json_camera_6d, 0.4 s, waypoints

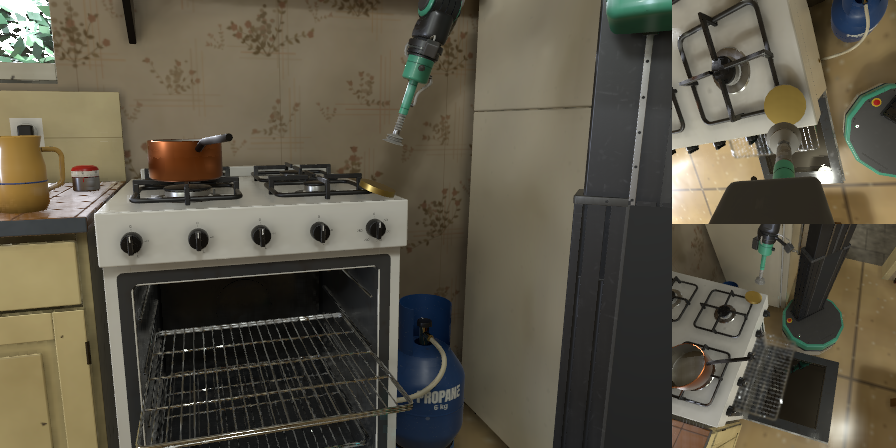R 117 -166 1048, -30 92 24, 95 27 14, 40. Camera 793, 0 -98 -19
{"arm": {"position": [0.117, -0.166, 1.048], "rotation": [-0.062, -0.269, 0.961, 0.952, 0.273, 0.138], "gripper": 0.040}}

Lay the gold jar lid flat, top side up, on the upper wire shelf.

{"arm": {"position": [0.118, -0.160, 1.082], "rotation": [-0.182, -0.310, 0.933, 0.930, 0.254, 0.266], "gripper": 0.040}}
